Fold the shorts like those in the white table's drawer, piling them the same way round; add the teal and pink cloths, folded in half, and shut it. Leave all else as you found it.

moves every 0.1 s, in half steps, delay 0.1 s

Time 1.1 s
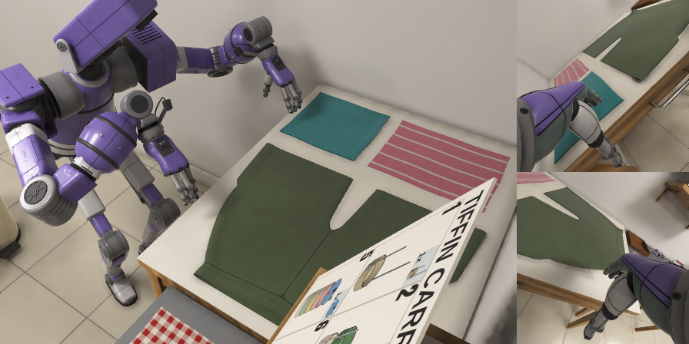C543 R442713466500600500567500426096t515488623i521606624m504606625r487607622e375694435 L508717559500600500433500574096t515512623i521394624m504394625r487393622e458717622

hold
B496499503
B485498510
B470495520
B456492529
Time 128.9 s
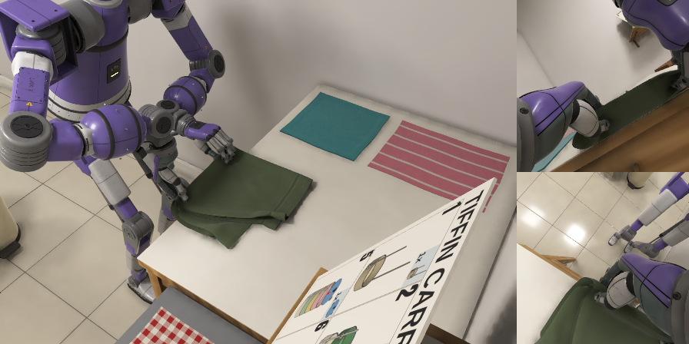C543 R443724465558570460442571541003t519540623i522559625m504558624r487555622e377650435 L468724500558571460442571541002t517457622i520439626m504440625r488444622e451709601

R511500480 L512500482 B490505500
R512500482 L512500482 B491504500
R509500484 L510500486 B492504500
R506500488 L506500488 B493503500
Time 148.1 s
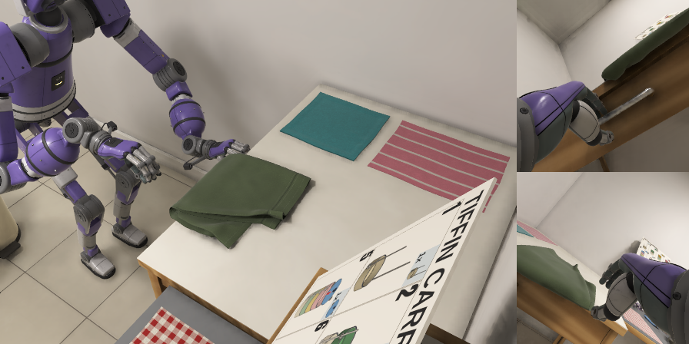C543 R422714475555574461565433463046t515516624i521577626m504577625r487578622e313730497 L481754524576537446469593521034t515478625i521429626m504429626r488429621e415728619

hold
Lt500496500i500504500m500503500r500502500
Lt500494500i500507500m500506500r500504500
Lt500494500r500504500
Lt500494500i500507500m500506500r500504500
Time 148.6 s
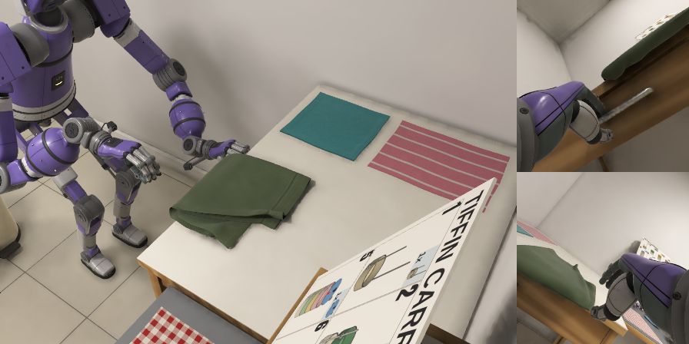C543 R422714475555574461565433463046t515516624i521577626m504577625r487578622e313730497 L481754524576537446469593522025t515474625i521434626m504433626r488431621e415728619

Lt500494500i500507500m500506500r500504500
Lt500495500i500507500m500506500r500504500
Lt500494499i500502499m500506499r500504500
Lt500494499m500500499r500504500
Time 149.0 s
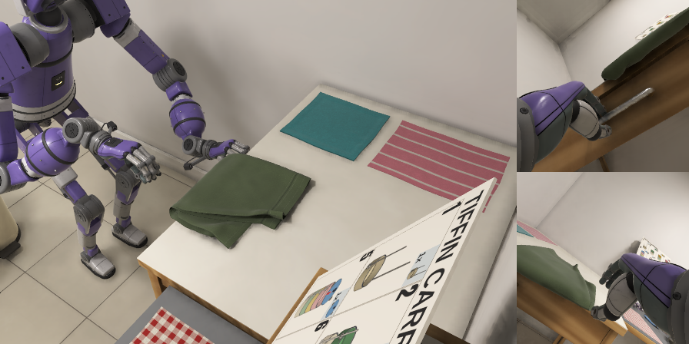C543 R422714475555574461565433463046t515516624i521577626m504577625r487578622e313730497 L481754524576537446469593521013t515467625i521439627m504439626r488436621e415728619

Lt500495500r500504500
Lt500496500r500499500
Lt500496500r500499500
Lt500495500
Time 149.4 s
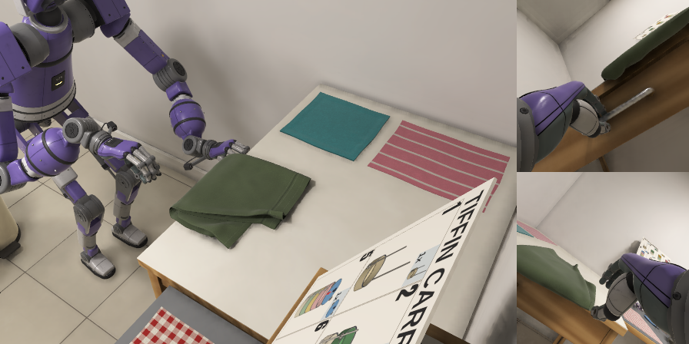C543 R422714475555574461565433463046t515516624i521577626m504577625r487578622e313730497 L482754524576537446469593522008t515462625i521439626m504438625r487437622e415728619

Lt500499500r500501500
Lt501490496i499508498m500504499r500502499
Lt502479490i499514495m501508497r500504499
Lt503472486i499518493m501510496r501505498
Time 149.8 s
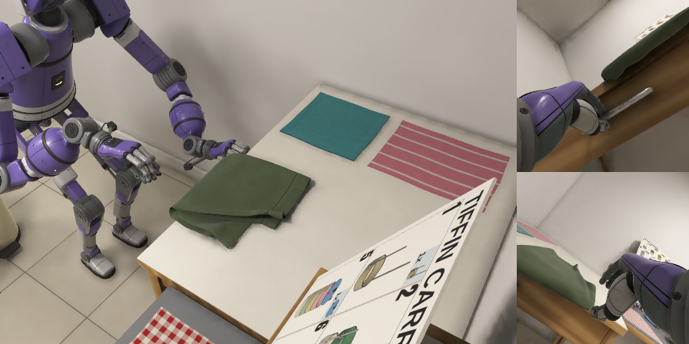C543 R422714475555574461565433463046t515516624i521577626m504577625r487578622e313730497 L482754524576538446469593522005t515459624i521439626m504438625r487437622e415728619

Lt503474487
Li499515494r501504499
Lr500501500
hold
Li500514494r500501500
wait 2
L495492503r500502500
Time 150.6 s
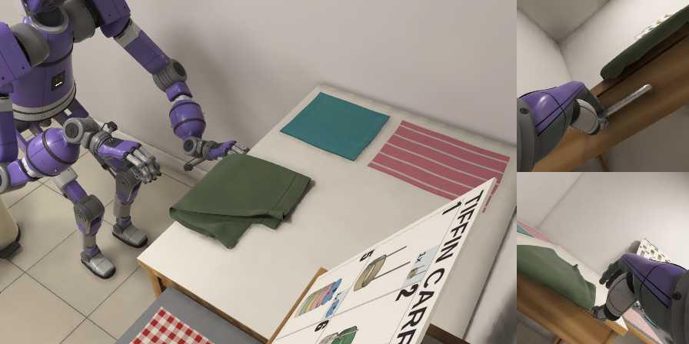C543 R422714475555574462565433463046t515516624i521577626m504577625r487578622e313730497 L482755524575538446469593522000t515453622i520445624m505446623r488442620e415728619

L490492507
L484492512
L480492514r500502499
L475492517
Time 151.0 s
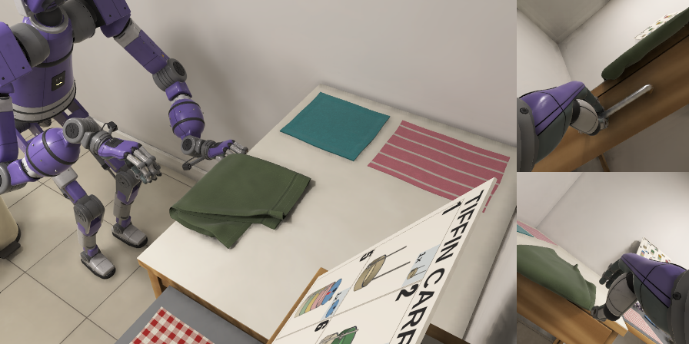C543 R422714475555574462565433463046t515516624i521577626m504577625r487578622e313730497 L480755525576538446469593522000t515454622i520445624m505446622r488443621e415728620

L472494520t504477488
L464494525
L457494530
L451494535i500513495
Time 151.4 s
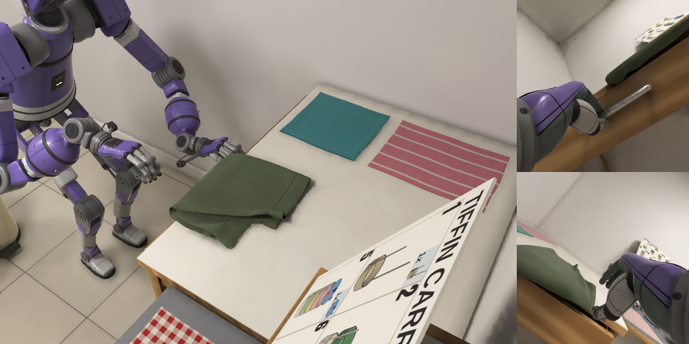C543 R422714475555574462565433463046t515516624i521577626m504577625r487578622e313730497 L474755529576538446469593522000t515454622i520445624m505446622r488443620e413729625

L448494537
L443494540e484498550
L439494543m500503499e484496550
L435494546
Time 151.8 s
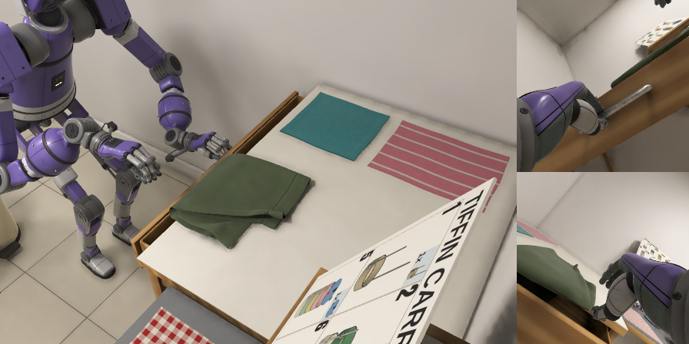C543 R422714475555574462565433463046t515516624i521577626m504577625r487578622e313730497 L465755535576538446469593522000t515454622i520445624m505446622r488443620e409730634

L431494548
L430494549
L430494549
L430494549i500513494
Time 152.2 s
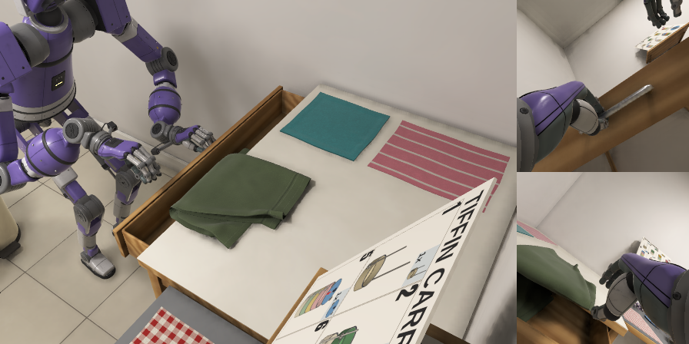C543 R422714475555574462565433463046t515516624i521577626m504577625r487578622e313730497 L450755546575538446469593522000t515455623i520445624m505447623r488443620e404729644

L431494548
L431494548
L433494547e480488538
L436494545t504476488e483486534
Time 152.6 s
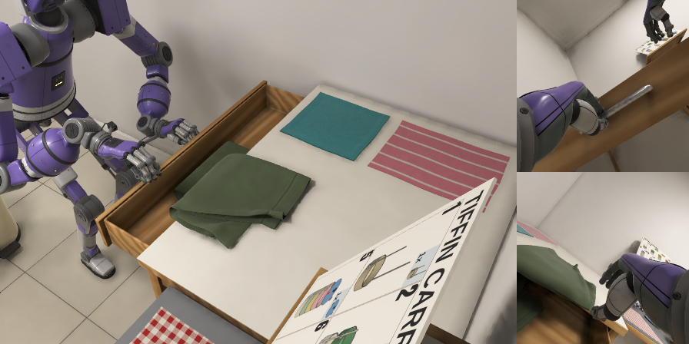C543 R422714475555574462565433463046t515516624i521577626m504577625r487578622e313730497 L436755556576538446469593522000t515455623i520446624m505447623r488443620e398727654

L441494541e482488530
L444494539
L448494537
L453494533
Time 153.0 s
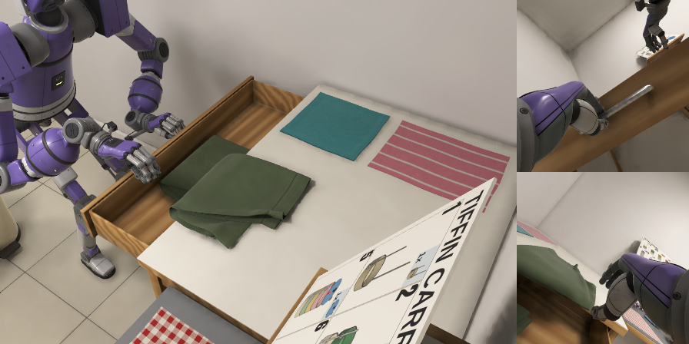C543 R422714475555574462565433463046t515516624i521577626m504577625r487578622e313730497 L425755564576538446469593522000t515455623i520446624m505447623r488443620e395725660

L459494529t504476488
L464494525
L467496523
L471494521
